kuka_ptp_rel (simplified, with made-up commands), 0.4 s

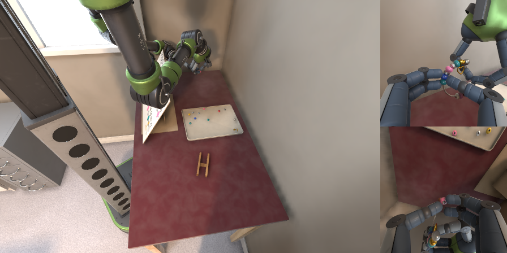R joints -29 7 92 -19 -56 -135, 549 31 184, 11 23 -97, -99 12 -9, 3, tips 0 -11 130, 12 12 132, -12 7 130. L joints 11 16 48 80 -99 -38, 588 80 210, 60 -80 5, -78 -60 -20, 5, tips 0 12 129, 12 -10 130, -12 -10 130. Torso joints 783. Base. Camera -34 -595 732, 41 49 -77, 78 -62 2

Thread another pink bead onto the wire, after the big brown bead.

R: GRIP(16.6)
R: SET_thumb({thumb_x 0.0, thumb_y -6.9, thumb_z 0.2})
R: SET_index({index_x 0.0, index_y 5.1, index_z 0.3})
R: SET_middle({middle_x 0.0, middle_y 9.7, middle_z 1.0})
L: GRIP(0.0)
